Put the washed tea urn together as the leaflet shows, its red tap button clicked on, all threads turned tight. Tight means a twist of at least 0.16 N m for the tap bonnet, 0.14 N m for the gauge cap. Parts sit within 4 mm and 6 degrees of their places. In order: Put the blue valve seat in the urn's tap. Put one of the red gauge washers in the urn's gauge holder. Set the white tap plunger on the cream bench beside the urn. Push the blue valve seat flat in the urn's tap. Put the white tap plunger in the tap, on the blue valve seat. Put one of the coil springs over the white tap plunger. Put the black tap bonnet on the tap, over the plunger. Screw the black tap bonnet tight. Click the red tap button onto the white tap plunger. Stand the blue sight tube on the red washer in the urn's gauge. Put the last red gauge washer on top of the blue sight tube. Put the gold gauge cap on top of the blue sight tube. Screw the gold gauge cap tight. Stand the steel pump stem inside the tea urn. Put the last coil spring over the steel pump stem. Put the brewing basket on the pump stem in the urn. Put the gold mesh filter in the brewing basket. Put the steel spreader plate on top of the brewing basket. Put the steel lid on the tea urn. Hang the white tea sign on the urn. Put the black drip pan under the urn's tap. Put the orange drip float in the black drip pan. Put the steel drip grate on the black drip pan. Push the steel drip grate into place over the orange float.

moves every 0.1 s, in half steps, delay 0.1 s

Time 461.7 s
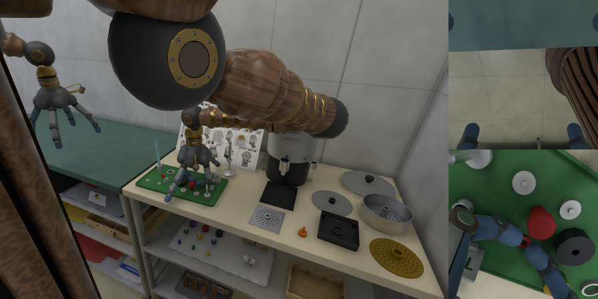C528 R476636432500600500419500559011t500485662i646500658m500515663r355500658e567548384 L349590451500600501594500533195t500610679i610500679m500390679r390500679e272476395

Rt500503498i491500508m500495497r508500506
Rt500503499i492500506r508500506
Ri492500506r508500506
Ri492500506r508500505
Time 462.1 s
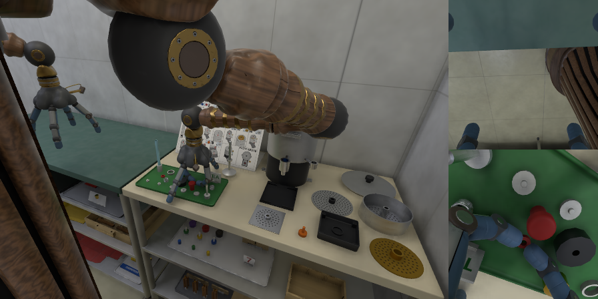C528 R476636432500600500419500559010t500485662i636500666m500515662r365500666e567548384 L349590451500600501594500533195t500610679i610500679m500390679r390500679e272476395

R501490498i492500505r508500505
R499470497i494500504r508500505
R504450485501498503500i497500502r507500504
R514436462504496506500i496500502r506500504
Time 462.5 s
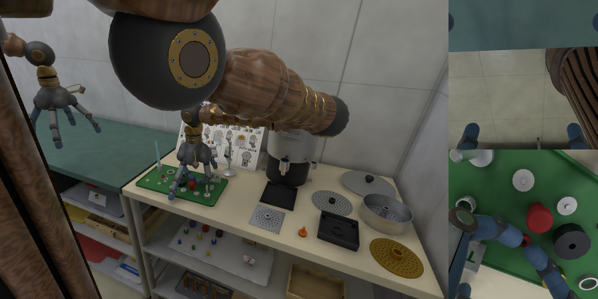C528 R476630431499600500419499558010t500485662i628500671m500514662r374500672e569546383 L349590451500600501594500533195t500610679i610500679m500390679r390500679e272476395

R529434443504496511500i498500501r505500503
R543440429504496515500e570474408
R559448429505496518500t500503498i498500501e580448391
R570452439505498519500e580426380
